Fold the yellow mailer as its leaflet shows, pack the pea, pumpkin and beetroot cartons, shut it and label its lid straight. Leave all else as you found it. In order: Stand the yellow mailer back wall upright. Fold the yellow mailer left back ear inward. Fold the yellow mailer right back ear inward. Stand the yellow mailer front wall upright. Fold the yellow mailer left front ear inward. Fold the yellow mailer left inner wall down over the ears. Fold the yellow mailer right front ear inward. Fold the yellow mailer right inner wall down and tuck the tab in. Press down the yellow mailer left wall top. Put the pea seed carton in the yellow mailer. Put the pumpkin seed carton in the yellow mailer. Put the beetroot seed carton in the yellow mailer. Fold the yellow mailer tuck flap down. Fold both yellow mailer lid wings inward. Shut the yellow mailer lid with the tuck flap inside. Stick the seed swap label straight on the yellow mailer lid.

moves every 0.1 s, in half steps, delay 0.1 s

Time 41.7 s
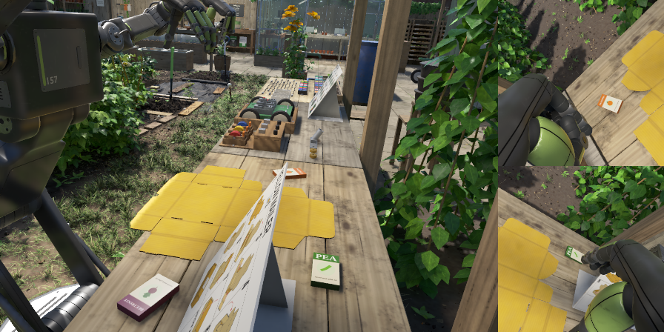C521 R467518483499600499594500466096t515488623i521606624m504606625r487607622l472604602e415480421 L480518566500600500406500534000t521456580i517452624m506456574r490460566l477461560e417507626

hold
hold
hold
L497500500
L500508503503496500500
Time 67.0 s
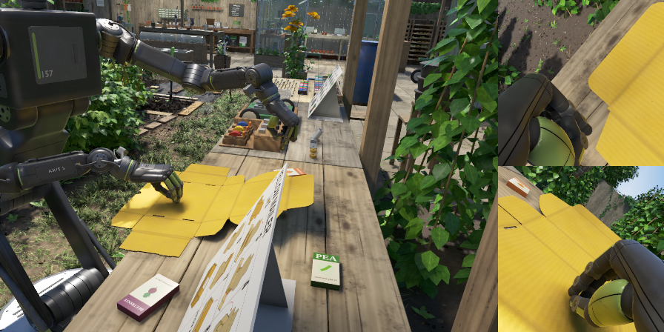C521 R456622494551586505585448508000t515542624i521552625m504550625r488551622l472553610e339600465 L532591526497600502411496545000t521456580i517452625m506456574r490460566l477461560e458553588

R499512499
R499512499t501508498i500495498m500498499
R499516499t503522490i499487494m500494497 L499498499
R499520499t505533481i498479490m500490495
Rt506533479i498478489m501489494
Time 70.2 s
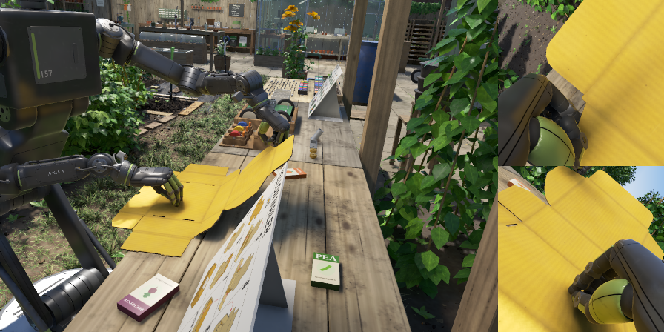C521 R456624495554584505584446508000t514548622i521555626m504549624r488547622l472549610e338601466 L524595527499600501412499548000t521456580i517452624m506456574r490460566l477461560e454556594

L437450509500510500500i501506498
L435456509501512501500
L433460511500516500500i500503499
L429468512499524499500i500501500
L425478511497530497500
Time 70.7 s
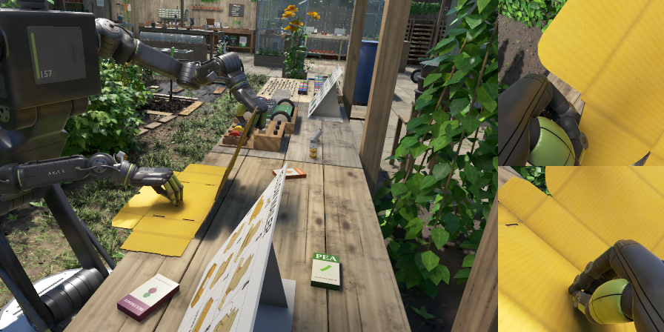C521 R456624495554584505584446508000t514548622i521555626m504549624r488547622l472549610e338601466 L506583530500600500419500558000t521456580i518456623m506456574r490460566l477461560e451554607

L426490509494532497500i500501500e470478559
L429500509493534496500
L433508508492536494500i500501500
L435514507492536494500i500499500
L440530504494536497500
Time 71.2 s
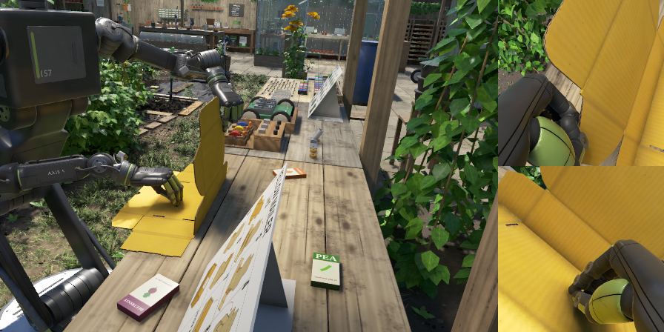C521 R456624495554584505584446508000t514549622i521555626m504549624r488547622l472549610e338600466 L485581533506600492444510582000t521456580i517453624m506456574r490460566l477461560e440547626

L446548498497536500500i500499500
L455570493499530501500
L464592485497524503500t499498499i500499500
R500532497 L481590474493518501500t499498499i500499500
R499532496 L487570477493512498500
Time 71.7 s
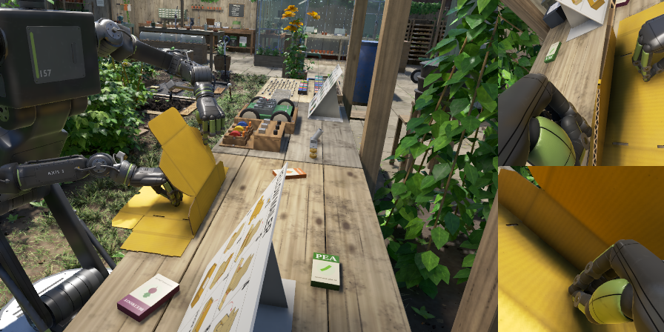C521 R456624495554584505584446508000t514548622i521555626m504549624r488547622l472549610e338600466 L473594532505599488465513593000t521457581i518455624m506456574r490460566l477461560e436547630

L492542486
R499530496 Lt500499500i499496502
Li499495502
Li499497501
hold
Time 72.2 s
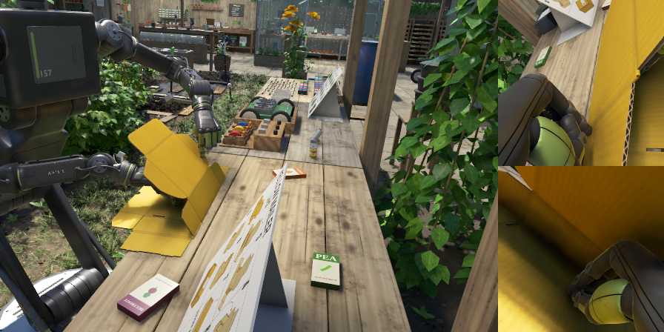C521 R456624495554584505584446508000t514549622i521555626m504549624r488547622l472549610e338600466 L472602530505599485469516594000t521456580i517452625m506456574r490460566l477461560e434551628

Li500499500
L503506494499500501500
L506530483
L509556475497500500500i499497501
L511560476
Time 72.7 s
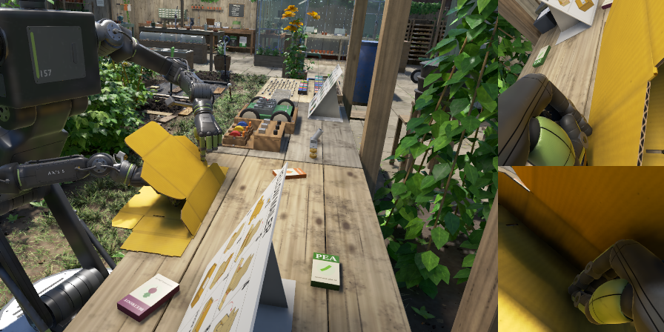C521 R456624495554584505584446508000t514549622i521555626m504549624r488547622l472549610e338600466 L472606528505599484468517593000t521456580i518455623m506456574r490460566l477461560e435553627

L509552483
L505540490
R499530496 L506540500i499496501
L506538503i499494502
R502532496 Li498492503
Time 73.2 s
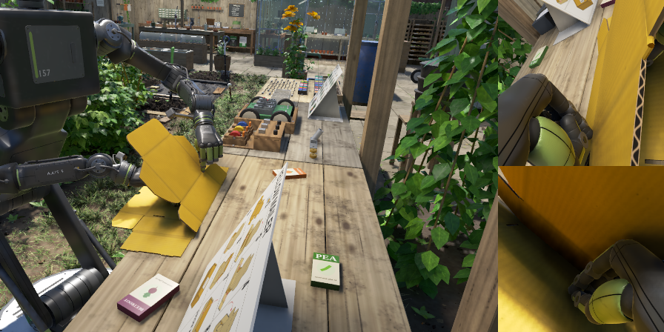C521 R455624495554584505583445508000t514549622i521555626m504550625r488547622l472549610e338600466 L473612524506598481469520593000t521456580i518459621m506456574r490460566l477461560e435559623

Li498490504
hold
Li498488504
hold
Li498487505
Li497485506
Li498489505
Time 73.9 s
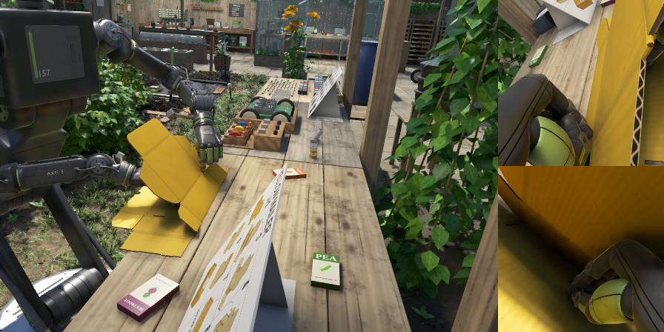C521 R455624495554584505583445509000t514549622i521555626m504550625r488547622l472549610e338600466 L473612524505598481469520593000t521456580i519459621m506456574r490460566l477461560e435560623

hold
Li498490504
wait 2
Li498490503
Li498491503
hold
L505532509i497489505
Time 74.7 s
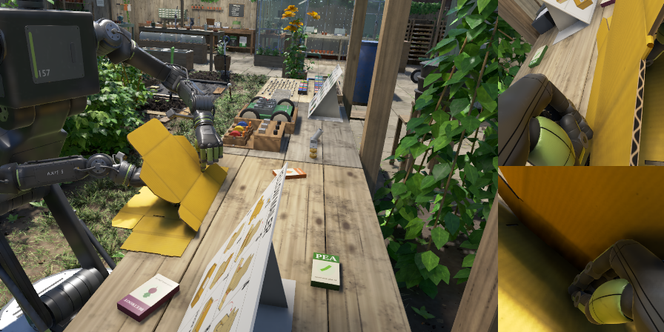C521 R456624495554584505583445509000t514549622i521555626m504550625r488547622l472549610e338600466 L473612524505598481469520593000t521456580i519459620m506456574r490460566l477461560e435560623

Li498493504
Li498491504
Li498494503
hold
Li499495503
Li499495502
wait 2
L504512513
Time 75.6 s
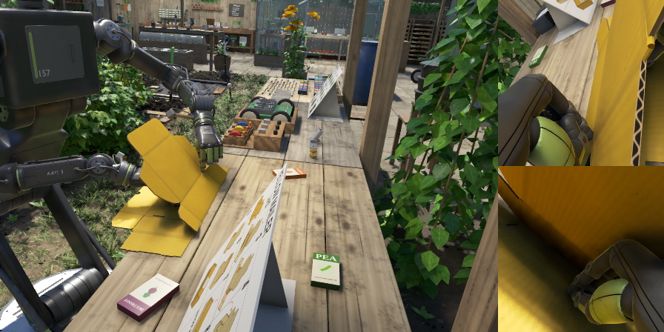C521 R456624495554584505583445509000t514549622i521555626m504550625r488547622l472549610e338600466 L473612523505598481469520593000t521456580i519460621m506456574r490460566l477461560e435560622

L504490516
L507470516506500500500i499496502
L507452516i499498501
L505438517504500502500i500504499
L509434519507498502500i500502499
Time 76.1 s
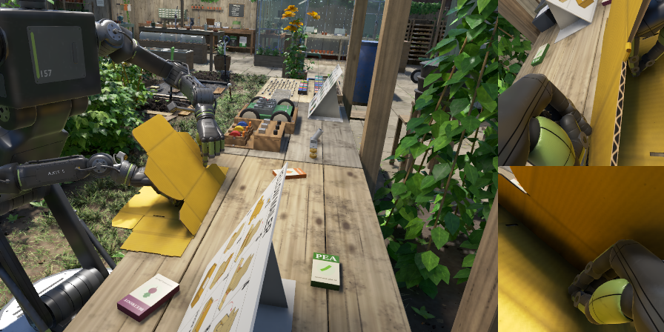C521 R456624495554584505584446508000t514549622i521555626m504549624r488547622l472549610e338600466 L474604528505599484468516593000t521456580i517452624m506456574r490460566l477461560e436553626

R497530497 L518436516508494503500i501504498
L526440514510490505500i501505498
L535444508510488505500i500500501
L541452505510484505500i499496502
L545460501508480503500
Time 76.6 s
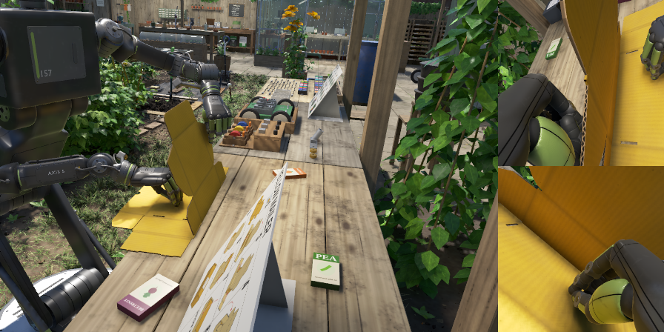C521 R456624495554584505584446508000t514549622i521555626m504549624r488547622l472549610e338600466 L480589532503600492462509592000t521456580i518457622m506456574r490460566l477461560e439548626

L550468500506478503500
L551482499504480502500
L547494500503482500500
L544502500500484500500
L544504506499486499500
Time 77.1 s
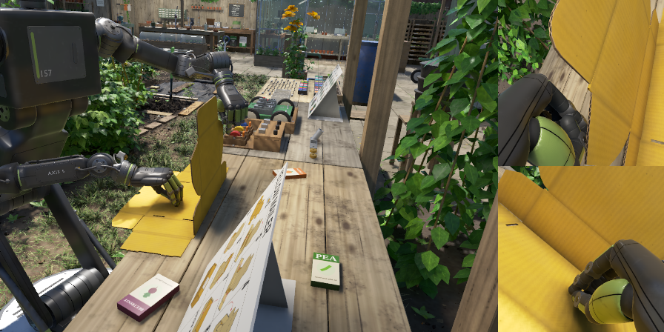C521 R456624495554584505584446508000t514549622i521555626m504549624r488547622l472549610e338600466 L492582533502600497445503584000t521456580i517453624m506456574r490460566l477461560e444549620

L536504527497486497500
L530506549495484494500
L525508564492484491500
L519512567489486491500
L510526554483488491500
